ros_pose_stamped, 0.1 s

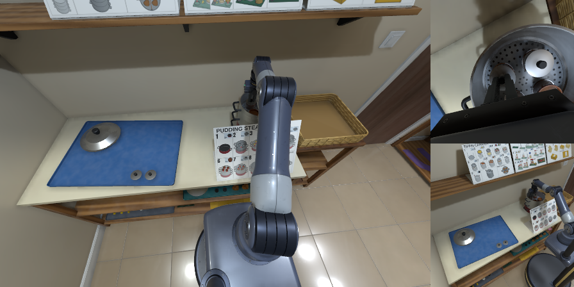R 732 -138 991, 15 -2 -99, -12 -99 0, 14. Base. Head -6 54. Camera 15 146 1593, 58 -6 -81, -10 -99 0
pose: {position: {x: 0.7319, y: -0.1381, z: 0.9915}, orientation: {x: 0.995, y: -0.061, z: 0.075, w: 0.004}}
gripper: {position: 0.0142}
base: {forward: 0.0000, left: 0.0000, turn_left: 0.000}
head: {pan: -0.101, tilt: 0.949}

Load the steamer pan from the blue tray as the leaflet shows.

pose: {position: {x: 0.7320, y: -0.1379, z: 0.9876}, orientation: {x: 0.995, y: -0.061, z: 0.075, w: 0.004}}
gripper: {position: 0.0292}
base: {forward: 0.0001, left: 0.0000, turn_left: 0.000}
head: {pan: -0.100, tilt: 0.949}
